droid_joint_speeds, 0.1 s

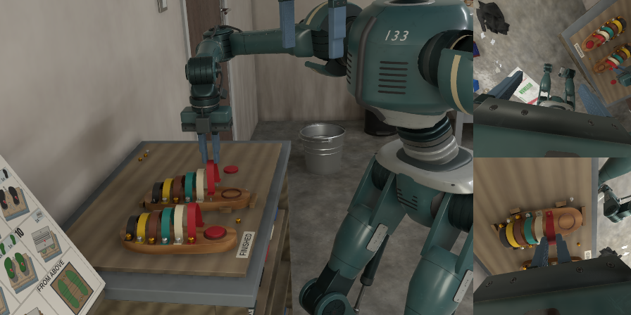R joints 83 59 -86 117 -94 90 8, 399 -241 131, -1 0 -100, -77 64 0, 16. L joints 149 31 -116 91 -42 99 -127, 390 146 444, 0 0 -100, 0 -100 0, 110. Torso joints 366. Base. Camera 897 823 605, -43 -82 -38, -87 49 -7

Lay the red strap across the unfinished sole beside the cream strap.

[-0.01, 0.00, 0.00, -0.01, -0.01, -0.01, -0.01, 0.89, 0.00, 0.00, 0.00, 0.00, 0.00, 0.00, 0.00, 0.00, 0.000, 0.000, 0.000, 0.00]
